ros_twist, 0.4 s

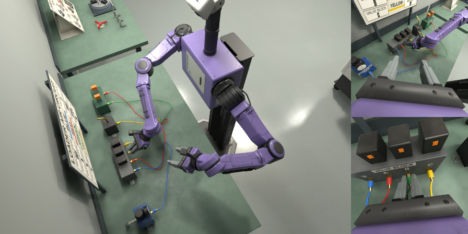R 585 122 916, 71 0 -71, -1 -100 0, 13. L 420 363 1169, 45 -67 -59, -83 -56 0, 57. Base. Camera 545 753 2155, -18 -49 -85, -90 43 -5

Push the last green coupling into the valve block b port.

right_twist: {linear: {x: 0.031, y: 0.000, z: 0.000}, angular: {x: 0.00, y: 0.00, z: 0.00}}
right_gripper: {position: 0.000}
left_twist: {linear: {x: 0.000, y: 0.000, z: 0.000}, angular: {x: 0.00, y: 0.00, z: 0.00}}
left_gripper: {position: 0.057}
cmd_vel: {linear: {x: 0.000, y: 0.000}, angular: {z: 0.000}}
